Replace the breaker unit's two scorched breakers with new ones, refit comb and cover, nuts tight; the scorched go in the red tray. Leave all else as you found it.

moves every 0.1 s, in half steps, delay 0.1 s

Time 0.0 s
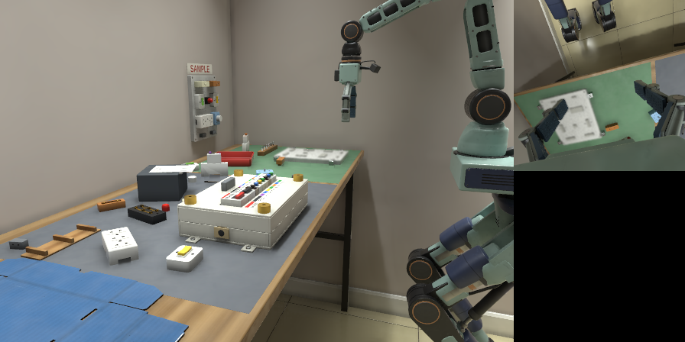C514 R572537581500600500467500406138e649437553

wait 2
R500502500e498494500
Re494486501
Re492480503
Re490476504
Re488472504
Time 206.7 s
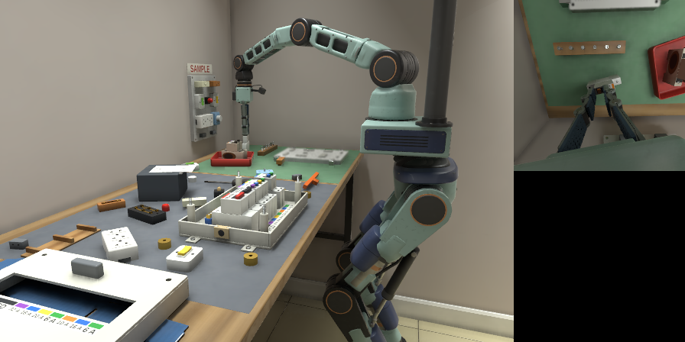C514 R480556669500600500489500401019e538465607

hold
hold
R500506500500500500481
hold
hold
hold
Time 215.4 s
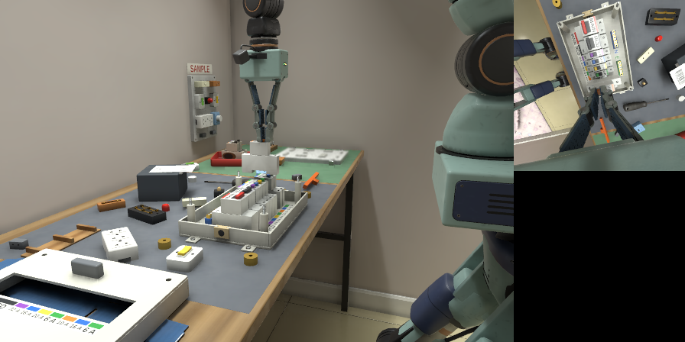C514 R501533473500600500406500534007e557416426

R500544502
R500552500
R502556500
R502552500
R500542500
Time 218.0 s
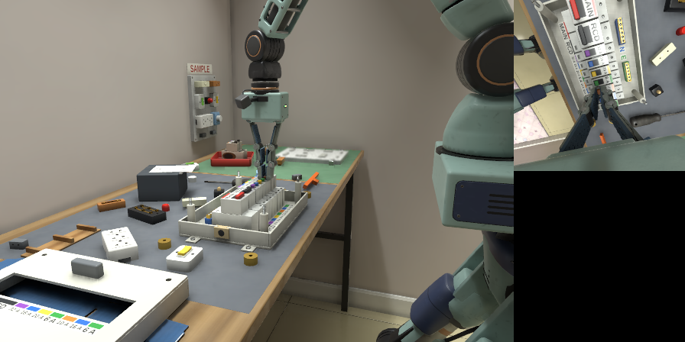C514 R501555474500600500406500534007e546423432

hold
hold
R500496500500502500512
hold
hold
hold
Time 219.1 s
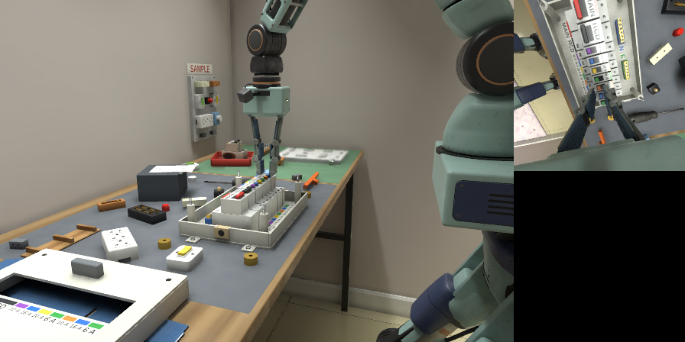C514 R502551475499600500405499530019e548421431

R550486563505454507500
R563494579508444511506
R568496587510438511500
R570498588512436510504
R571500590514434510500
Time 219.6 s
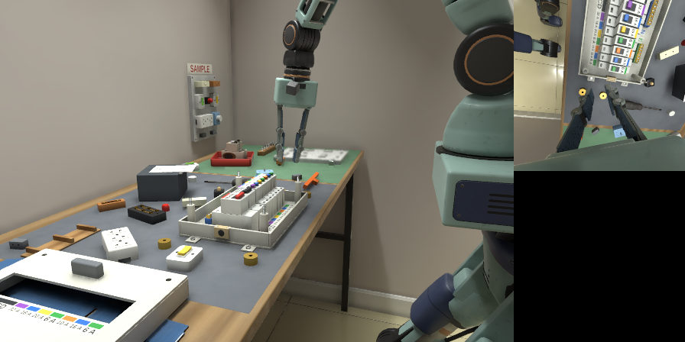C514 R515548492490599504401490489028e560418440

R571502590516436510503
R571504590518436509500
R566514585520436509500
R563528579521436507500
R555544566521440507500
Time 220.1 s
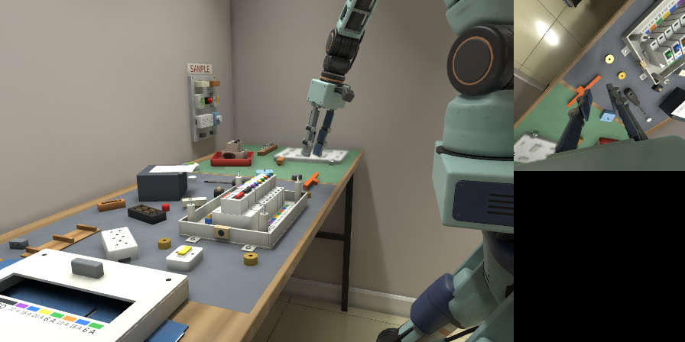C514 R536550519475597509431489428036e576420455

R542556552521446507500
R532554538519458505503
R518540524512472502500
R510524513508484501500
hold
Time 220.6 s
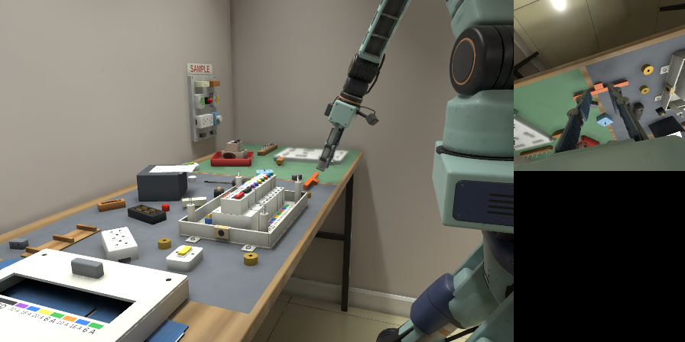C514 R544562530467594511463498407039e590429472

R500500500502498500500
hold
R500500500
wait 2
R500504500
R498510500
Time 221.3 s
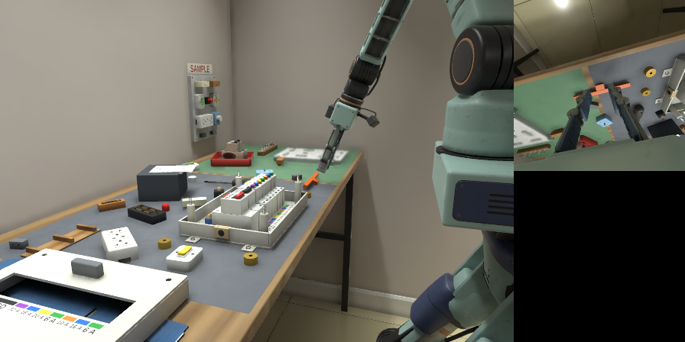C514 R545563531467594512466500406039e591430473

R496518503
R494526503
R492532503
R490532504
R490528504
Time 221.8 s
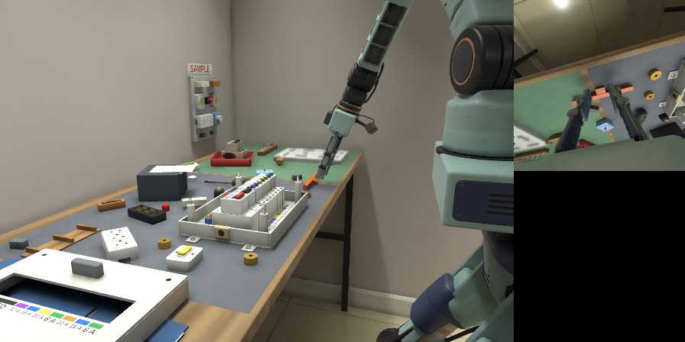C514 R544569532467594512466500406039e591434476

R492522501
R492514501
R494508501
R496504503
R498502502
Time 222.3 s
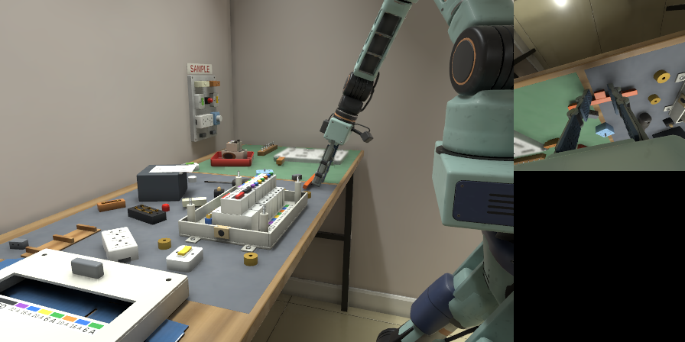C514 R541574532467594512466500406039e590437480

hold
hold
R498502502500500500490
R498502502500500500490
R498502500500500500463
hold
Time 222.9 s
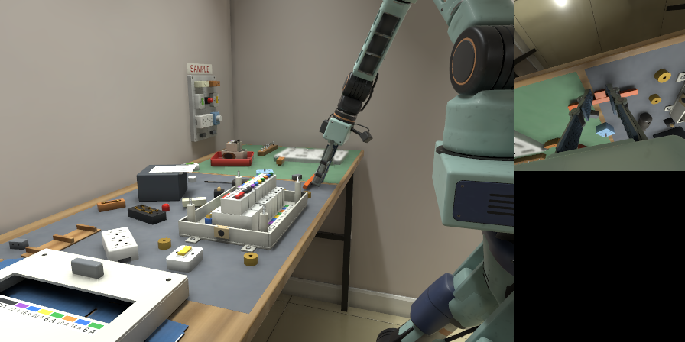C514 R541574532467594512466500406033e589437480

hold
hold
hold
hold
hold
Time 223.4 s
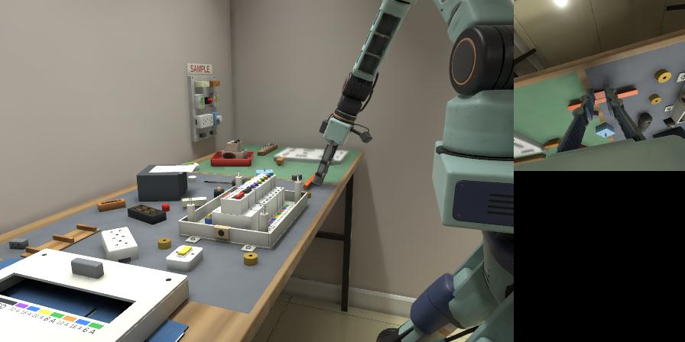C514 R541574532467594512466500406023e589437480

hold
R502492500
R506480497
R504458489498500498500
R501440482497500496500
R493420471497500492500
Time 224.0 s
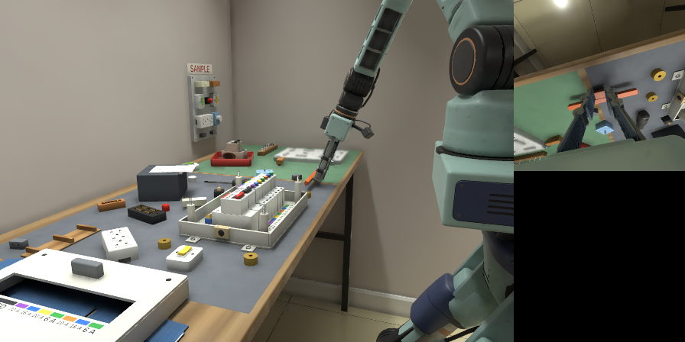C514 R542570531467594512466500406022e589434477

R484412460496500490500
R474420447496498488500
R466438435494498489500
R457460420494500487500
R451480408494500487500
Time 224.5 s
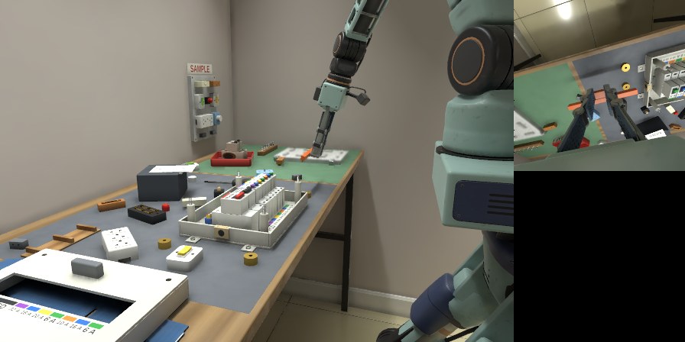C514 R537549519475597509467500406022e581420457

R448494403494500487500
R450498400494500489500
R448500399494500489500
R448500401494500489500
R446500397494500489500
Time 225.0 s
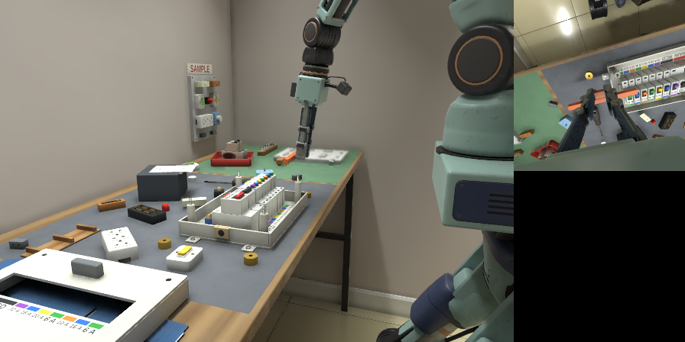C514 R525547495486599505466500406022e572415442

R448502399494500489500
R456508410494500489500
R462512425495500491500
R474514447495500495500
R483512468497500496500
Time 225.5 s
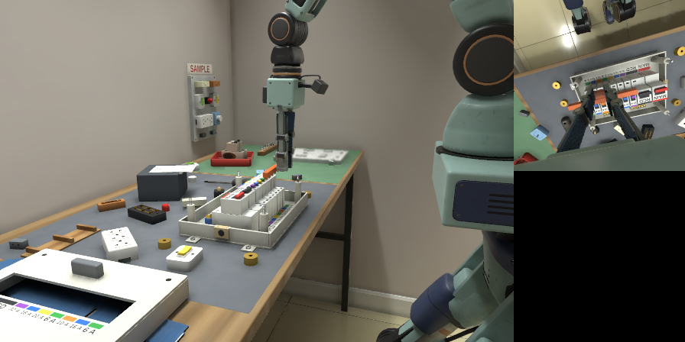C514 R512548469498600501466500406022e564415434

R492508487
hold
hold
hold
R500502500
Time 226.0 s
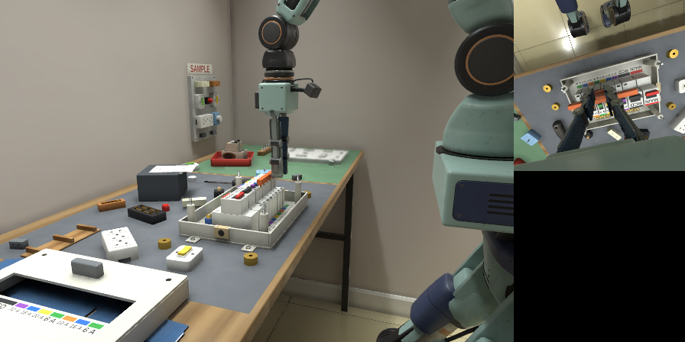C514 R509550463500600500466500406022e561416434

R500506500
R500510500
R500516502
R500522500
R502528500500502500500
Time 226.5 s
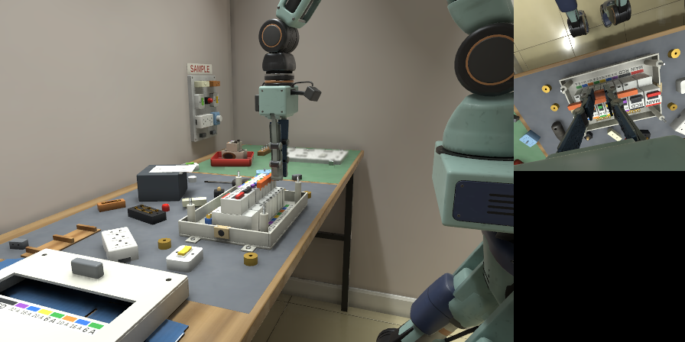C514 R509552463500600500466500406022e559417435

R500530500
R500528500
R500522500
R502516498
R500510500
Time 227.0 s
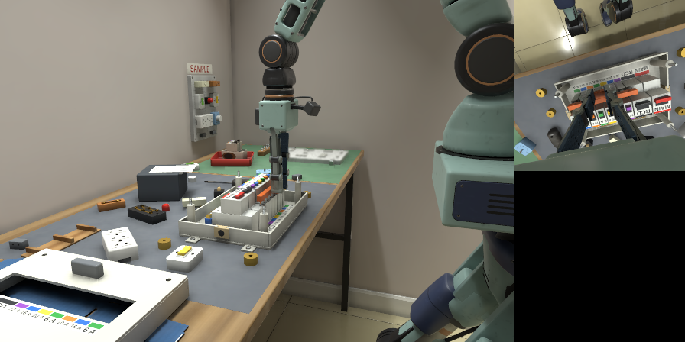C514 R509559463500600500465500406022e555420438

R500504500
hold
hold
hold
R500502500
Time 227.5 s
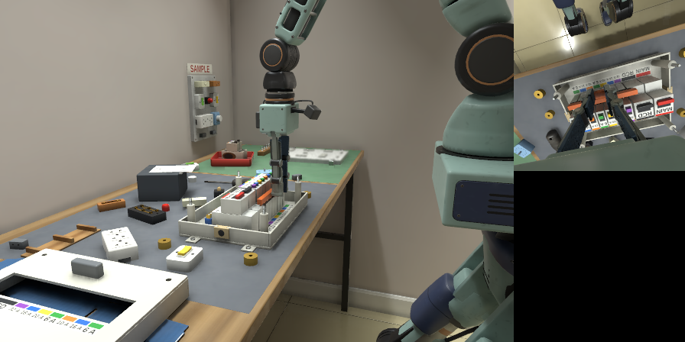C514 R509561463500600500465500406022e554420439

R500504500
hold
R500506500
hold
hold
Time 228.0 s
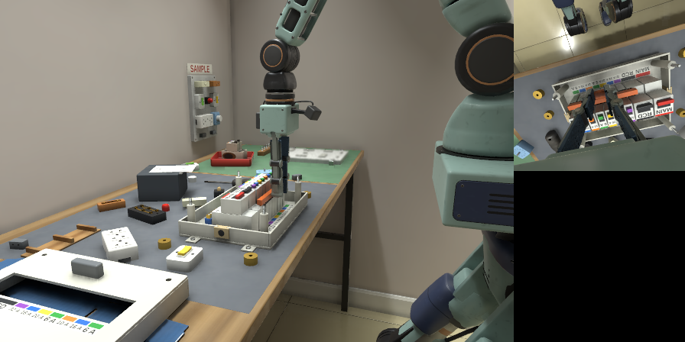C514 R509561463500600499465499406022e554420439

hold
R500502502502500500515
hold
hold
hold
hold
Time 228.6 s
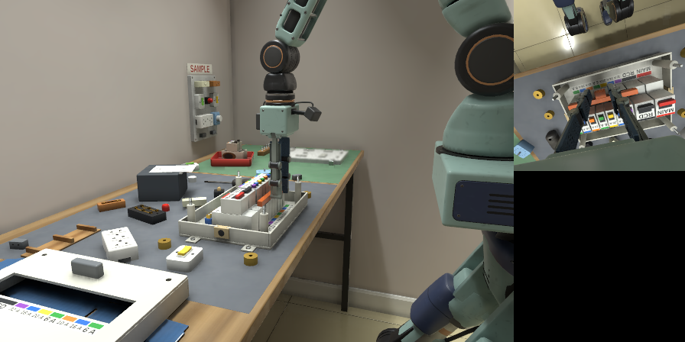C514 R509562463500600500465500406038e554420439

hold
R500490500
R500480498
R493464493
R485454484
R471452468
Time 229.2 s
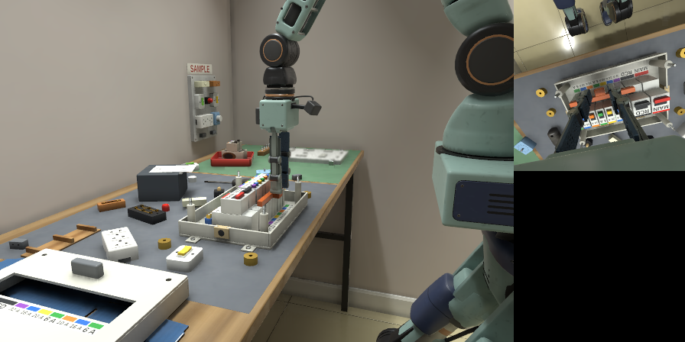C514 R508557462500600500465500406038e556418437

R456464450
R437480433
R427492420
R422500415
R424500417498500500500
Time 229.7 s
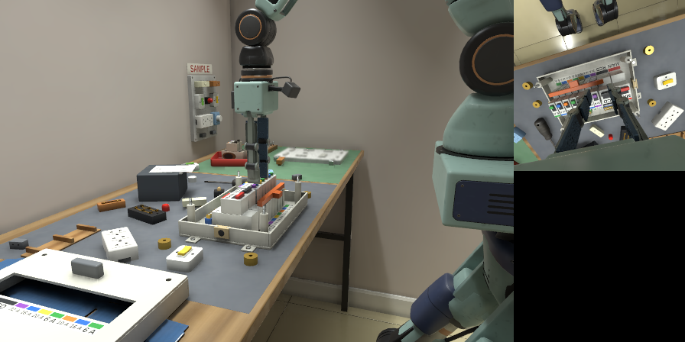C514 R497549450500600500465500406038e554417429

R422500413498498500500
R424500415
R424502415
R422502417500500502497
R425500419
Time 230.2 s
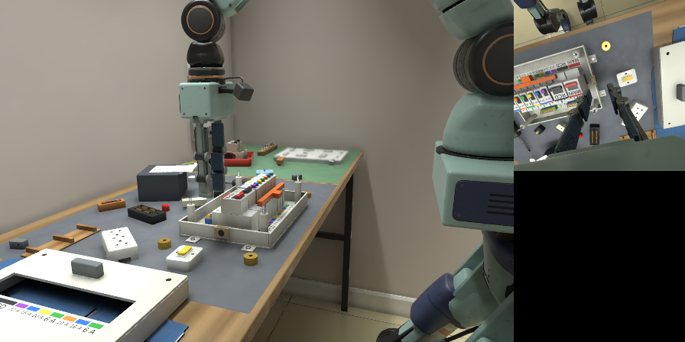C514 R474549423501600500466500406038e541424421

R424500415
R424500415
R422502415
R422502415
R424504417
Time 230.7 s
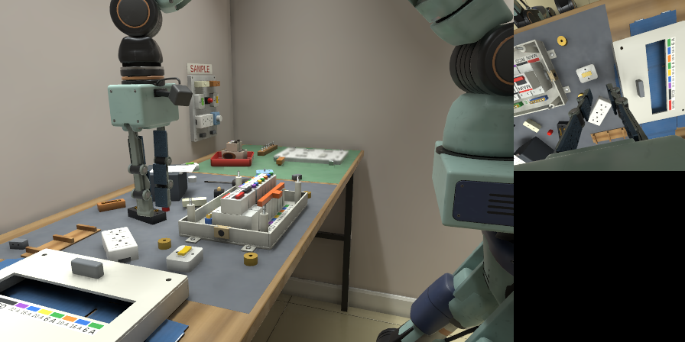C514 R453549400500600500466501406035e528435411

R434508425
R444514438
R461514457
R476514475
R488508490
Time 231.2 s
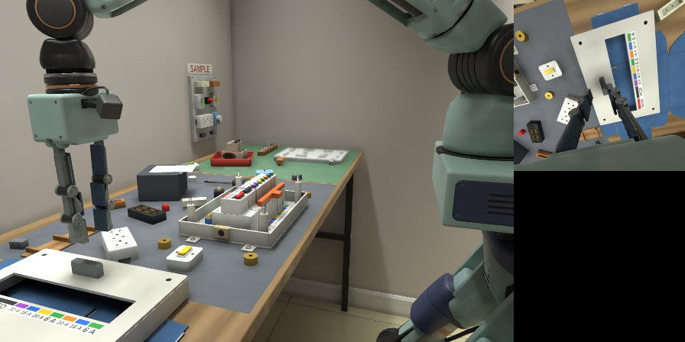C514 R437551382501600501466501406035e516451401

hold
hold
hold
R498502502
R498508502
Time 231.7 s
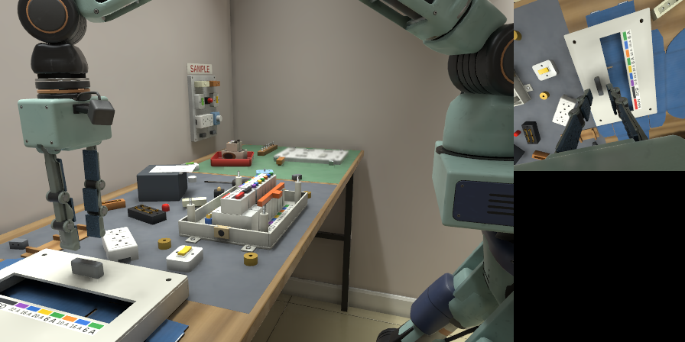C514 R436552380500600500466500406035e516452400

R498518502
R498526502500498500500
R501534504
R500538502
R498536502
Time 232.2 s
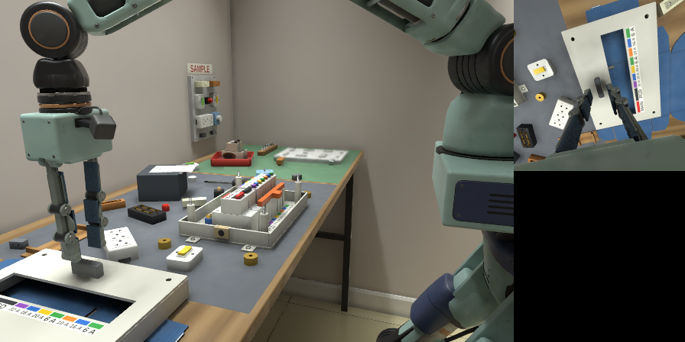C514 R435558381500600500467500406035e514455401

R500530500
R500520500
R500510500
R500504500
hold
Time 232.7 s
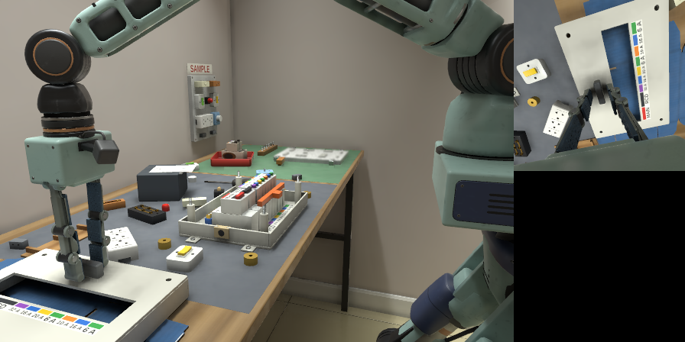C514 R435564381500600500467500406035e512458400

R500500500500500500465
hold
hold
hold
hold
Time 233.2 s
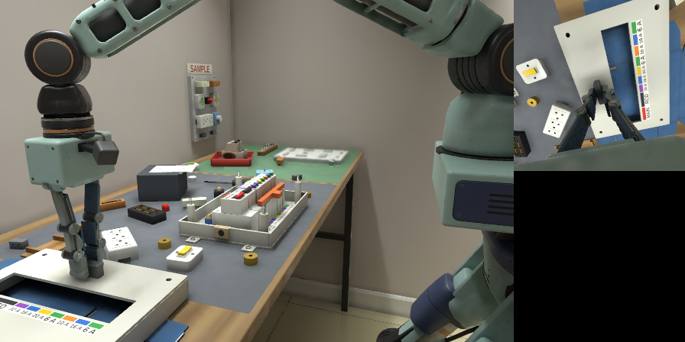C514 R435565381500600500467500406016e512458400

hold
hold
hold
hold
hold
R500490500
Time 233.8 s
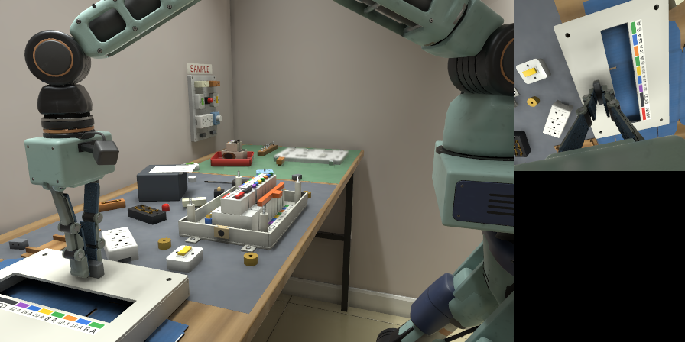C514 R435565381500600500467500406013e512458400

R500478500
R500458498
R500444500498500500500
R500428500
R501424506498496500500
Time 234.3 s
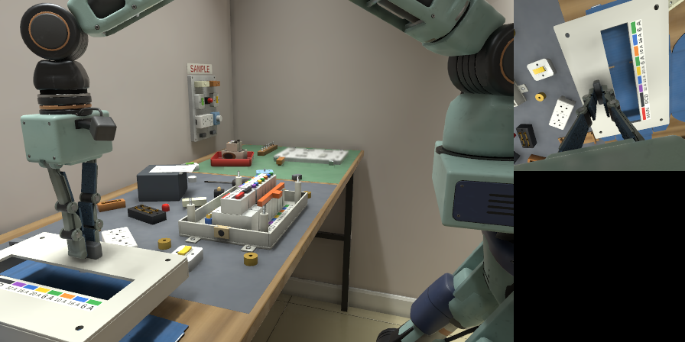C514 R435555381500600500467500406013e514454401

R509430519500488500500
R518444536500480500500
R529464554498468500500e525456547
R537482569498460500500
R543492580500458500500
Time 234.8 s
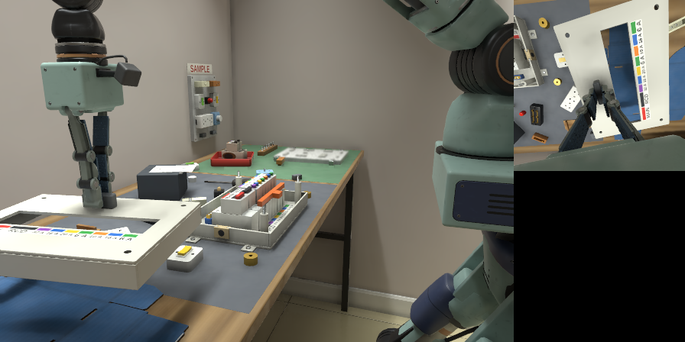C514 R440541391500600500486500401013e520444407

R545496584500456498500
R546498586500456498500
R546498586500456500500
R548498588500456500500
R548498588500456498500
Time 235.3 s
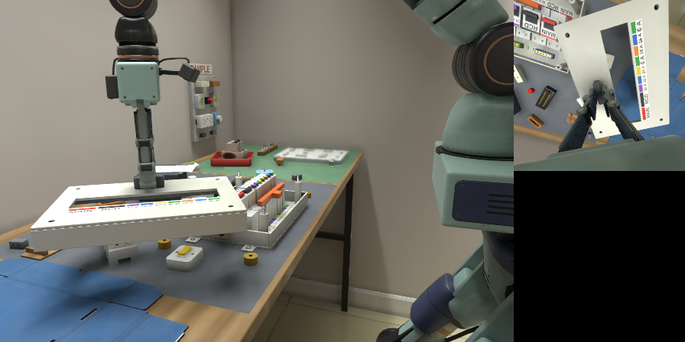C514 R452540414499600500529500404013e530433421

R546498586498456498500
R546498586500454500500
R546498588500454500500
R545498584500456498500
R546498586500456498500
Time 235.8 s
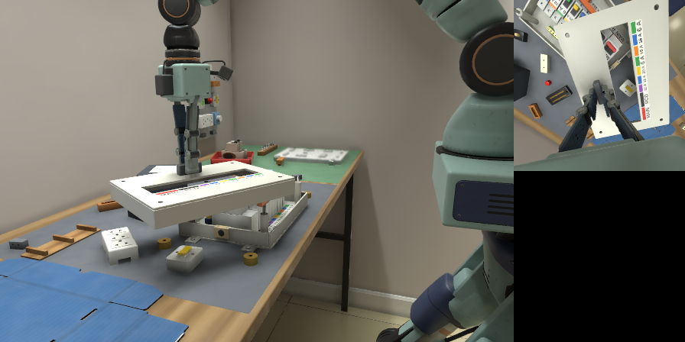C514 R465541438500600500567500426013e540428434

R546498586500456500500
R545500584500458500500
R543502578500460498500
R532506564500468498500
R523512545500476500500
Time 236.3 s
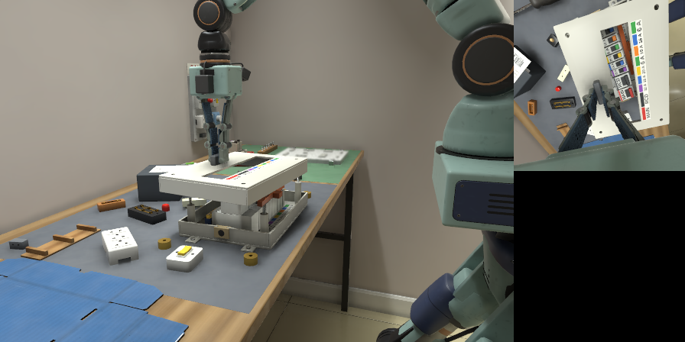C514 R476541461500600500590500457013e549426445

R514518526500486500500
R507520509500494498500
R503516504
R500508500
hold
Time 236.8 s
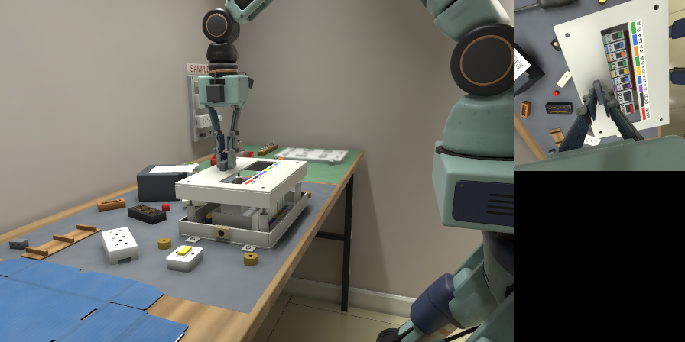C514 R479546466500600500594500466013e550427450

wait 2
R500500500
R500502500
R502506500
R502508500
R502512500
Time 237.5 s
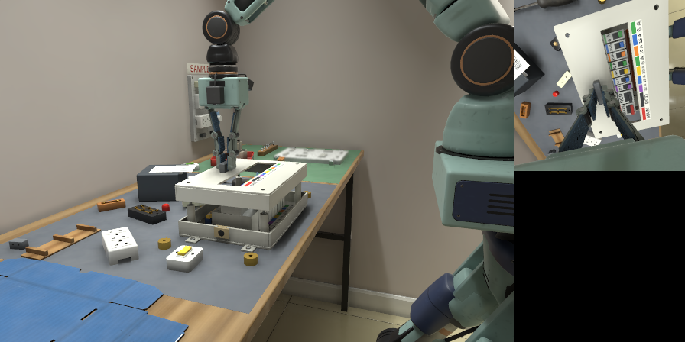C514 R479547466500600500594500466013e549428450

R502516500
R502522500
R502524500
R502522498
R500516500
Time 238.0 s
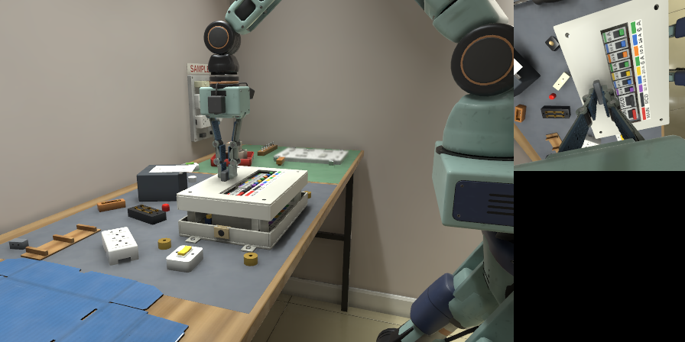C514 R479552466500600500594500466013e548430451

R500508500
R500504500
hold
R502500500
hold
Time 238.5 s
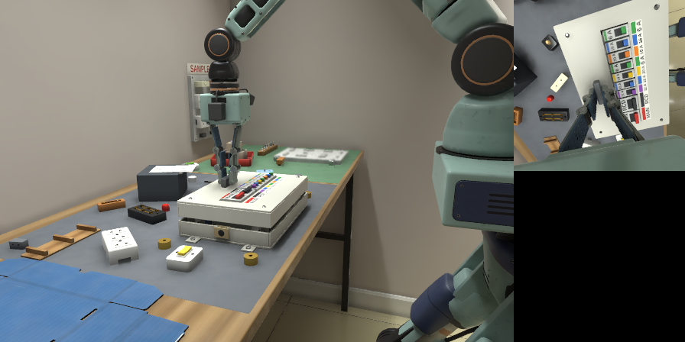C514 R479555466500600500594500466013e546431452

R500498500
hold
R500500500
R500502500
R500506500
R500508498
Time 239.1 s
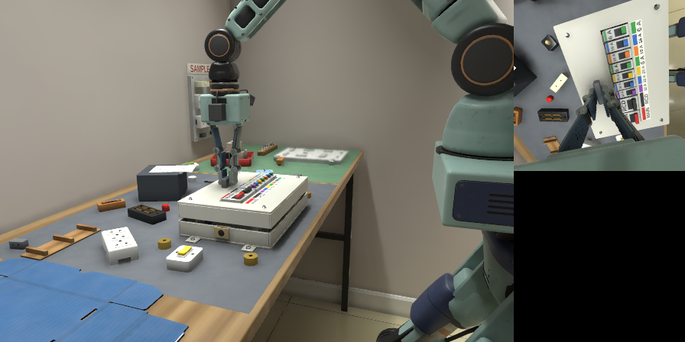C514 R479555466500600500594500466013e546431452

R500508500
R500506500
hold
R502504500498500500521
hold
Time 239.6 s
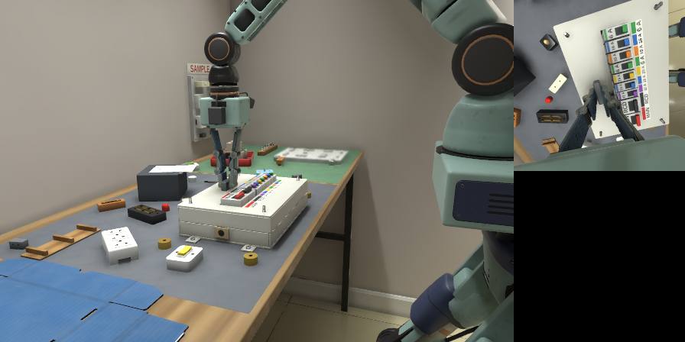C514 R479557466500600500594500466013e545432452

hold
R500500500
hold
hold
hold
hold
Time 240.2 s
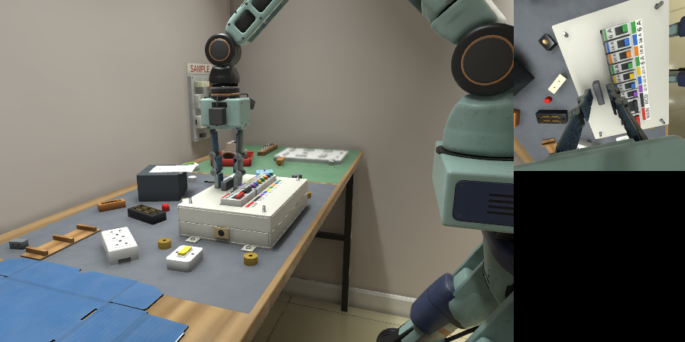C514 R479557466500600499594500466034e545432453

R500500500500500500466
hold
hold
hold
hold
hold
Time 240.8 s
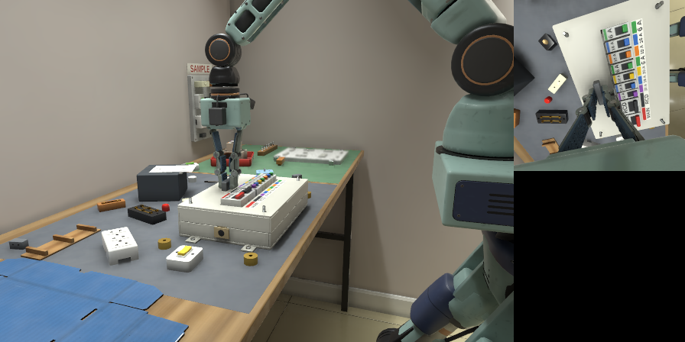C514 R479557466500600499594500466014e545432453

hold
hold
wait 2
R500496500
R500490500
R500480500
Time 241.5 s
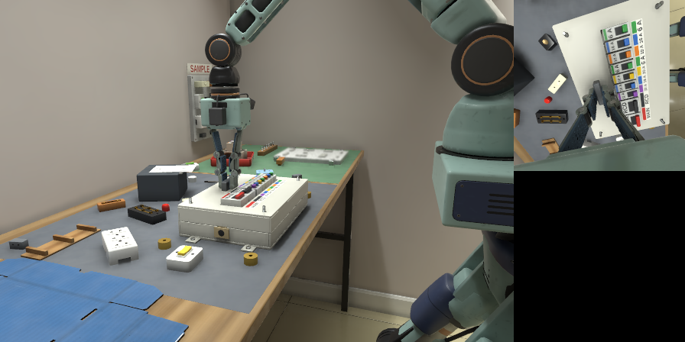C514 R479557466500600499594500466013e546432453

R500470500
R498456500500502500500
R497448496500504500500
R491446483500510498500
R483450466500520498500
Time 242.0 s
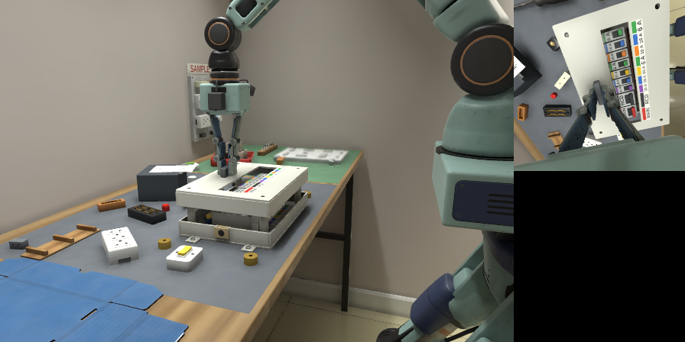C514 R479548465499600500594500465013e549428450

R471466446500530498500
R460480427500538500500
R457494416500544498500
R454498414500544498500
R454498412500544500500
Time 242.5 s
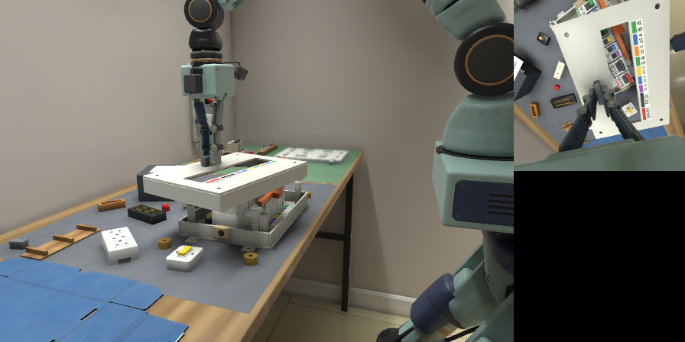C514 R471540449500600500579500438013e546426441

R454498410500546500500
R454500412500546500500
R452500412498544500500
R454498410498546500500
R454498410500546500500
